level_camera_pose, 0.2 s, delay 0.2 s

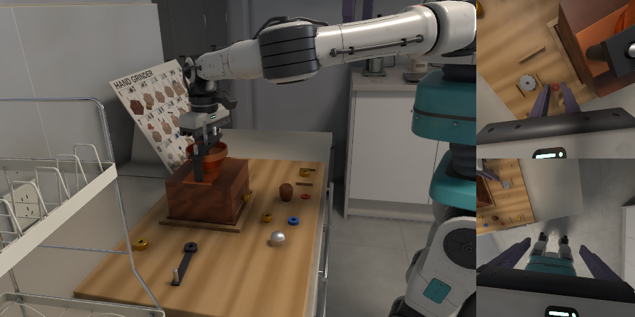R 302 68 1003, 0 100 0, 58 0 81, 128. L -89 381 830, -1 100 0, -57 0 -82, 29. Base. Camera 415, -2 38 93, 100 5 0
R576517501500600500558500581128 L478595458499600500443500418029 B500500500

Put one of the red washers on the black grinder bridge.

L478595458499600500443500418000
